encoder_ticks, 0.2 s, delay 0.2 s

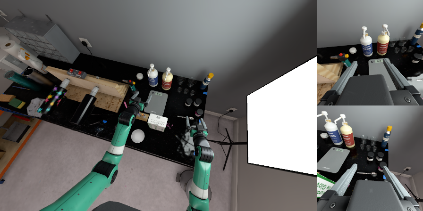R joints -3 2 97 6 -46 -8, 472 -158 221, 79 11 -60, 15 -99 0, 80. L joints 0 12 87 0 -42 0, 536 200 246, 84 0 -54, 0 -100 0, 80. Torso joints 589. Camera 254 16 880, 35 10 -93, 28 -96 0
2015,2070,3153,2115,1520,1961,80,2048,2181,3039,2048,1575,2048,80,589

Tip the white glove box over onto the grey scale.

1944,1953,3143,2190,1573,1854,80,2048,2181,3039,2048,1576,2048,80,589
